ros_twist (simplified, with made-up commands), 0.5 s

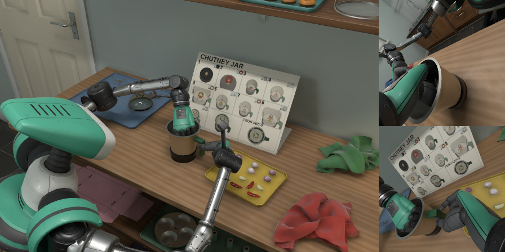R 637 -36 94, -35 85 -41, 93 25 -27, 9, tips 16 30 124, 16 63 125, 6 45 63, -10 43 56, -22 42 51. L 596 54 55, 13 -8 -99, 45 89 -1, 23, tips 15 -21 124, 15 -73 125, 7 -44 70, -10 -41 61, -22 -40 55. Base. Camera 160 -889 878, 36 73 -58, 90 -44 0

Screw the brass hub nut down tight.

right_twist: {linear: {x: 0.000, y: 0.000, z: 0.000}, angular: {x: 0.00, y: 0.00, z: 0.00}}
right_gripper: {position: 0.000}
right_thumb: {thumb_x: 0.000, thumb_y: 0.000, thumb_z: 0.000}
right_index: {index_x: 0.000, index_y: 0.000, index_z: 0.000}
right_middle: {middle_x: 0.000, middle_y: 0.000, middle_z: 0.000}
right_ring: {ring_x: 0.000, ring_y: 0.000, ring_z: 0.000}
right_little: {little_x: 0.000, little_y: 0.000, little_z: 0.000}
left_twist: {linear: {x: 0.000, y: -0.001, z: 0.011}, angular: {x: 0.02, y: 0.00, z: 1.15}}
left_gripper: {position: 0.023}
left_thumb: {thumb_x: 0.000, thumb_y: 0.000, thumb_z: 0.000}
left_index: {index_x: 0.000, index_y: 0.000, index_z: 0.000}
left_middle: {middle_x: 0.000, middle_y: 0.001, middle_z: 0.003}
left_ring: {ring_x: 0.000, ring_y: 0.000, ring_z: 0.007}
left_little: {little_x: 0.000, little_y: 0.000, little_z: 0.006}
cmd_vel: {linear: {x: 0.000, y: 0.000}, angular: {z: 0.000}}
